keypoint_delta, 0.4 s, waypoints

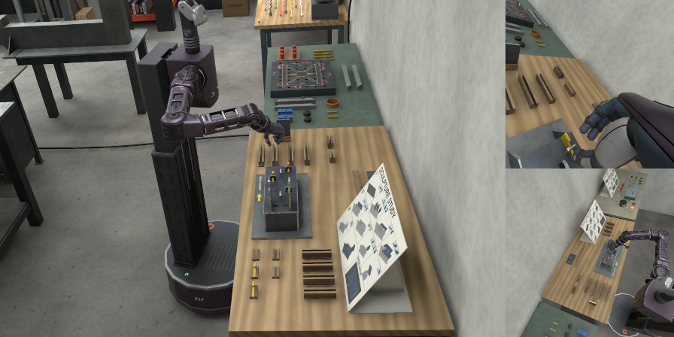R 7 997 1655, -5 98 17, 89 -4 45, 19, tips 13 24 105, 20 55 106, 6 55 105, -8 34 55, -18 32 50. Base. Camera 1246, -4 56 83, 100 7 0

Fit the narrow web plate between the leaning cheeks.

R513527682527504456502505474t500500500i500500500m500500500l500500499 B500500500
